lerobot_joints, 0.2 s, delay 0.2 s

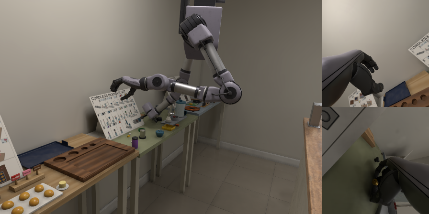R joints 6 3 39 -60 -71 92, 300 -447 784, -45 -38 -81, 39 -90 21, 12, tips 14 28 108, 23 65 109, 5 44 74, -11 40 66, -27 38 59. L joints -40 17 139 0 -19 5, 370 280 1144, 67 -2 -74, -72 22 -66, 40, tips 15 -19 124, 23 -74 125, 5 -75 125, -13 -75 122, -34 -75 109. Torso joints 648. Base. Camera 1 1384 1393, 14 -96 -26, -99 -16 6
{"right_j1.pos": 5.6, "right_j2.pos": 2.8, "right_j3.pos": 38.6, "right_j4.pos": -59.7, "right_j5.pos": -71.5, "right_j6.pos": 92.4, "right_grip.pos": 12, "right_thumb_x.pos": 14.3, "right_thumb_y.pos": 27.8, "right_thumb_z.pos": 107.9, "right_index_x.pos": 22.6, "right_index_y.pos": 65.3, "right_index_z.pos": 109.2, "right_middle_x.pos": 5.0, "right_middle_y.pos": 43.8, "right_middle_z.pos": 74.4, "right_ring_x.pos": -11.3, "right_ring_y.pos": 40.1, "right_ring_z.pos": 66.1, "right_little_x.pos": -27.0, "right_little_y.pos": 37.5, "right_little_z.pos": 59.5, "left_j1.pos": -40.1, "left_j2.pos": 17.2, "left_j3.pos": 138.8, "left_j4.pos": 0.1, "left_j5.pos": -19.1, "left_j6.pos": 5.4, "left_grip.pos": 42, "left_thumb_x.pos": 15.1, "left_thumb_y.pos": -19.0, "left_thumb_z.pos": 124.1, "left_index_x.pos": 22.9, "left_index_y.pos": -74.3, "left_index_z.pos": 125.4, "left_middle_x.pos": 5.0, "left_middle_y.pos": -74.6, "left_middle_z.pos": 125.3, "left_ring_x.pos": -13.2, "left_ring_y.pos": -74.7, "left_ring_z.pos": 121.8, "left_little_x.pos": -33.9, "left_little_y.pos": -75.0, "left_little_z.pos": 109.5, "t1.pos": 647.9, "forward.pos": 0.0, "left.pos": 0.0, "turn_left.pos": 0.0}

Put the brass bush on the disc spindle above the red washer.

{"right_j1.pos": 5.6, "right_j2.pos": 2.8, "right_j3.pos": 38.3, "right_j4.pos": -59.8, "right_j5.pos": -71.4, "right_j6.pos": 92.7, "right_grip.pos": 4, "right_thumb_x.pos": 15.3, "right_thumb_y.pos": 32.8, "right_thumb_z.pos": 107.9, "right_index_x.pos": 22.4, "right_index_y.pos": 58.6, "right_index_z.pos": 109.3, "right_middle_x.pos": 5.0, "right_middle_y.pos": 43.8, "right_middle_z.pos": 74.6, "right_ring_x.pos": -11.5, "right_ring_y.pos": 40.1, "right_ring_z.pos": 66.2, "right_little_x.pos": -27.3, "right_little_y.pos": 37.5, "right_little_z.pos": 59.5, "left_j1.pos": -40.1, "left_j2.pos": 17.2, "left_j3.pos": 138.8, "left_j4.pos": 0.1, "left_j5.pos": -19.2, "left_j6.pos": 5.4, "left_grip.pos": 42, "left_thumb_x.pos": 15.2, "left_thumb_y.pos": -18.9, "left_thumb_z.pos": 124.1, "left_index_x.pos": 22.7, "left_index_y.pos": -73.8, "left_index_z.pos": 125.3, "left_middle_x.pos": 5.0, "left_middle_y.pos": -74.0, "left_middle_z.pos": 125.3, "left_ring_x.pos": -13.6, "left_ring_y.pos": -75.1, "left_ring_z.pos": 121.7, "left_little_x.pos": -34.0, "left_little_y.pos": -75.2, "left_little_z.pos": 109.5, "t1.pos": 647.7, "forward.pos": -0.1, "left.pos": 0.1, "turn_left.pos": 0.0}
